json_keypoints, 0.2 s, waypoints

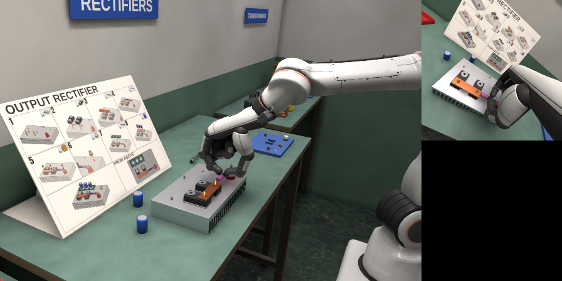R 494 213 72, 0 -1 -100, 100 1 0, 0, tips 25 52 154, 26 80 157, 9 64 89, -14 61 79, -31 59 72. Base. Camera 155 950 476, 43 -83 -36, -87 -48 6
{"arm": {"points": [494.0, 213.4, 192.3, 484.5, 212.6, 72.2, 504.5, 212.9, 72.3], "thumb": [24.7, 51.6, 154.4], "index": [26.0, 79.6, 157.1], "middle": [9.2, 64.5, 88.7], "ring": [-14.3, 60.9, 79.4], "little": [-31.1, 59.3, 72.5]}, "base": [0.0, 0.0, 0.000]}

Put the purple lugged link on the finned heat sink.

{"arm": {"points": [493.9, 213.2, 191.8, 482.8, 212.4, 71.7, 506.0, 212.7, 71.8], "thumb": [24.7, 48.3, 154.3], "index": [26.0, 82.8, 157.0], "middle": [9.2, 64.5, 88.6], "ring": [-14.8, 60.8, 79.4], "little": [-30.2, 58.8, 73.0]}}
